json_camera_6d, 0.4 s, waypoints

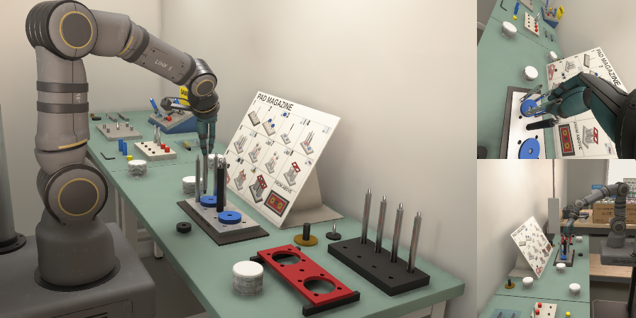R -79 -24 1160, -3 95 31, 21 -30 93, 6, tips 13 28 105, 20 47 106, 5 47 106. Base. Camera 1340, 3 -96 -29
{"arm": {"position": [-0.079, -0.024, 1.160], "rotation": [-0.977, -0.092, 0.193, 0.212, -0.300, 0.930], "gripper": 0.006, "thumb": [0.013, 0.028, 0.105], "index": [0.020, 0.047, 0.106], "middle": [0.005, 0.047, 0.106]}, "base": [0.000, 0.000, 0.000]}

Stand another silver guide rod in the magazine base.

{"arm": {"position": [-0.080, -0.006, 1.165], "rotation": [-0.983, -0.083, 0.164, 0.182, -0.301, 0.936], "gripper": 0.000, "thumb": [0.013, 0.036, 0.103], "index": [0.019, 0.043, 0.104], "middle": [0.005, 0.044, 0.105]}, "base": [0.000, 0.000, 0.000]}
